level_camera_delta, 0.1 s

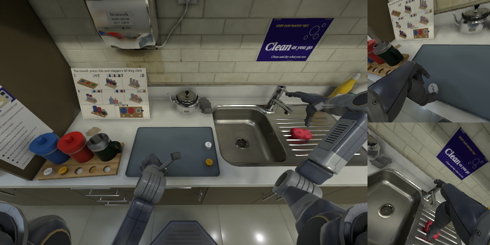R 483 428 429, 0 98 21, -1 -21 98, 96, tips -12 -11 117, 26 138 102, 4 140 113, -16 134 108, -36 121 88. L -98 584 259, 26 94 22, 64 0 -77, 28, tips 15 -17 124, 15 -77 125, 6 -43 74, -10 -40 66, -22 -39 60. Base. Head 0 49. Camera 651, 0 75 66, 100 0 0

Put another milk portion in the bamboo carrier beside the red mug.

Ri500501499m499500500r500499500l500500500 L500502500500500500499t500500500m500500499r500500499l500500500 B500500500
